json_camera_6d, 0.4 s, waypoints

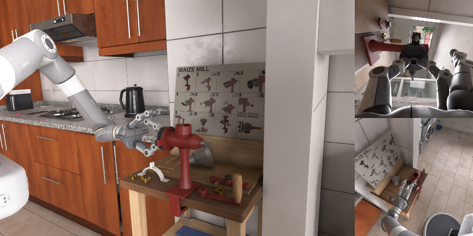R -66 69 882, 83 5 -55, -2 -99 -13, 20, tips 0 -23 175, 30 95 176, 0 20 177, -30 94 176. Base. Camera 389, -4 -98 -18
{"arm": {"position": [-0.066, 0.069, 0.882], "rotation": [0.551, -0.123, 0.825, -0.022, -0.991, -0.133], "gripper": 0.020, "thumb": [0.000, -0.023, 0.175], "index": [0.030, 0.095, 0.176], "middle": [0.000, 0.020, 0.177], "ring": [-0.030, 0.094, 0.176]}, "base": [0.000, 0.000, 0.000]}

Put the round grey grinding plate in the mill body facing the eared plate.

{"arm": {"position": [-0.058, 0.069, 0.877], "rotation": [0.551, -0.122, 0.825, -0.023, -0.991, -0.131], "gripper": 0.005, "thumb": [0.000, 0.006, 0.161], "index": [0.030, 0.095, 0.176], "middle": [0.000, -0.022, 0.153], "ring": [-0.030, 0.094, 0.176]}, "base": [0.000, 0.000, 0.000]}
